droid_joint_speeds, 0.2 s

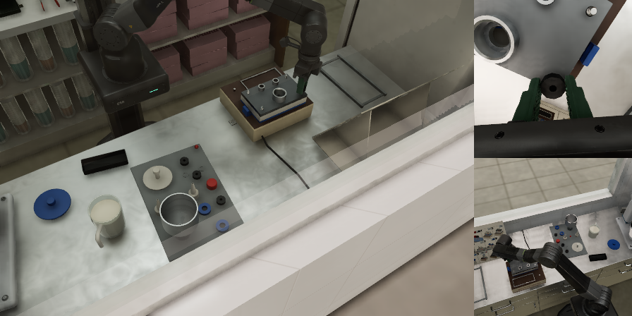R joints -49 54 53 0 72 -163, 533 450 142, 0 0 -100, -53 85 0, 28. Torso joints 491. Base. Camera 1285 -296 1099, -50 34 -80, 52 85 3

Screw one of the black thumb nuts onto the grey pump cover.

[0.00, 0.03, 0.01, 0.00, -0.04, 0.00, 1.00, 0.000, 0.000, 0.000, 0.00]
